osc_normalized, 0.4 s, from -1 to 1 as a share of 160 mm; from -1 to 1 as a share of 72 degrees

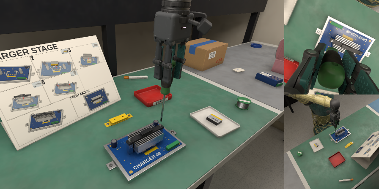R 720 -74 252, 1 1 -100, -37 93 1, 31. Base. Camera 341 162 440, 79 -34 -51, -38 -92 3

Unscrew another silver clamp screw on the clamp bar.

[0.004, 0.005, -0.078, 0.000, 0.000, -0.003, 1.00, 0.000, 0.000, 0.000]
